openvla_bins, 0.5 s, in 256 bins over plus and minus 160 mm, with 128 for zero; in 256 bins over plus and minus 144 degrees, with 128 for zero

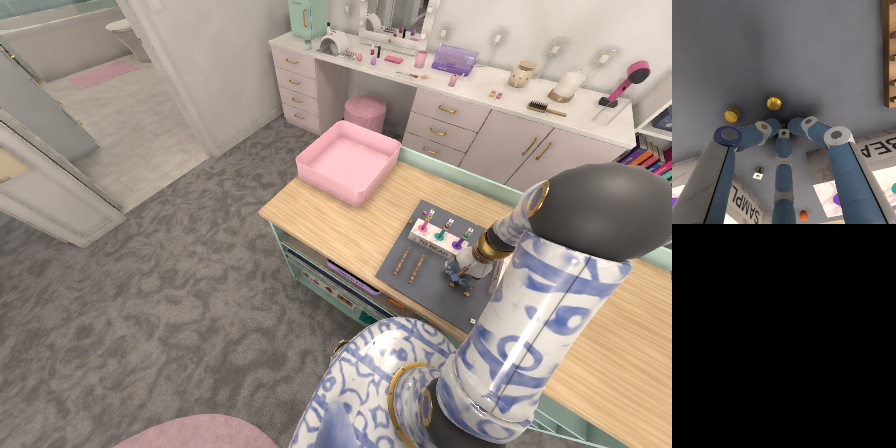R 391 165 721, 0 56 83, -8 -83 56, 11, tips 0 -14 147, 13 7 147, -11 6 147. Base. Camera 716, 0 -56 -83

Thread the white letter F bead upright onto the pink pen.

104 89 99 128 126 124 0 128 129 128 126 127 127 130 127 128 128 128 128
